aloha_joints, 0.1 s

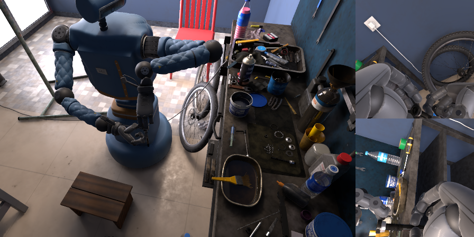R joints 67 -7 -75 68 -70 15 -122, 502 311 84, -42 88 21, 77 47 -43, 0, tips 17 36 108, 24 52 109, 6 45 63, -14 43 56. L joints 147 66 -122 132 72 -78 80, 501 304 144, 0 0 -100, -97 -25 0, 24, tips 17 -26 123, 25 -67 125, 6 -67 124, -13 -40 66. Torso joints 213. Camera 1057 563 876, -63 -13 -76, -20 98 0
[2.557, 1.161, -2.122, 2.309, 1.254, -1.366, 1.400, 0.25, 0.017, -0.026, 0.123, 0.025, -0.067, 0.125, 0.006, -0.067, 0.124, -0.013, -0.040, 0.066, 1.175, -0.129, -1.303, 1.183, -1.220, 0.266, -2.129, 0.00, 0.017, 0.036, 0.108, 0.024, 0.052, 0.109, 0.006, 0.045, 0.063, -0.014, 0.043, 0.056, 0.213]

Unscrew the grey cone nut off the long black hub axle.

[2.532, 1.288, -2.087, 2.266, 1.355, -1.170, 0.900, 0.25, 0.017, -0.026, 0.123, 0.026, -0.067, 0.125, 0.006, -0.067, 0.124, -0.013, -0.040, 0.067, 1.175, -0.129, -1.302, 1.183, -1.219, 0.267, -2.129, 0.00, 0.023, 0.052, 0.101, 0.023, 0.033, 0.091, 0.006, 0.045, 0.063, -0.013, 0.043, 0.056, 0.213]
